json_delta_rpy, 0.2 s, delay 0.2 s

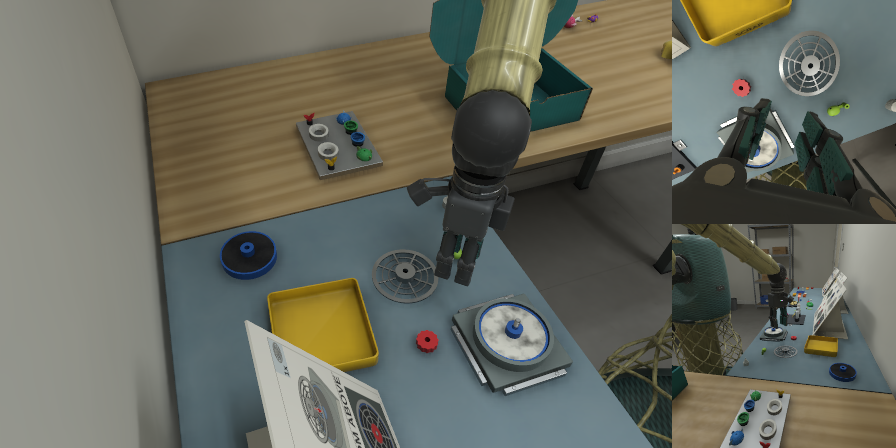R 641 -64 118, 0 0 -100, -42 -91 0, 44. Camera 806 409 696, 2 -69 -73, -100 0 -3

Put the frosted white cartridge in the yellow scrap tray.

{"arm": {"position": {"x": -28.8, "y": 24.5, "z": -6.9}}}
